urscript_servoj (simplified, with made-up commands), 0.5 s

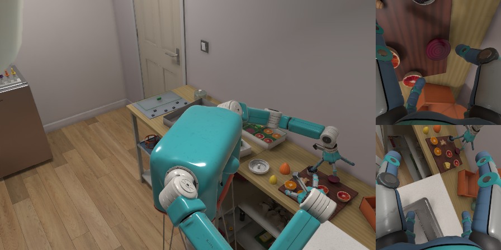R joints 59 44 -22 106 105 -85 67, 425 -96 410, -4 77 -64, 100 3 -4, 126, tips 0 -73 123, 72 0 123, 0 72 123, -72 0 123. L joints 34 56 -28 81 53 -81 -57, 530 479 112, 25 11 -96, -27 96 4, 69, tips 0 42 123, 95 0 110, 0 -41 123, -95 0 109. Torso joints 525. Base. Camera 368 -912 1172, -35 77 -54, 92 40 -3
right: servoj([1.0219, 0.7641, -0.3880, 1.8547, 1.8247, -1.4761, 1.1719])
right: rq_move(0)
right: set_thumb([0.000, -0.073, 0.123])
right: set_index([0.072, 0.000, 0.123])
right: set_middle([0.000, 0.072, 0.123])
right: set_ring([-0.072, 0.000, 0.123])
left: servoj([0.5912, 0.9784, -0.4860, 1.4216, 0.9185, -1.4219, -0.9881])
left: rq_move(115)
left: set_thumb([0.000, 0.042, 0.123])
left: set_index([0.095, 0.000, 0.110])
left: set_middle([0.000, -0.041, 0.123])
left: set_ring([-0.095, 0.000, 0.109])
set_torso([0.525])
set_base([0.000, 0.000, 0.0000])

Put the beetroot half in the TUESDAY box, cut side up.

left: servoj([0.7965, 0.8046, -0.5254, 0.8771, 1.0153, -1.4804, -1.1355])
left: set_index([0.096, 0.000, 0.108])
left: set_middle([0.000, -0.042, 0.123])
left: set_ring([-0.096, 0.000, 0.109])
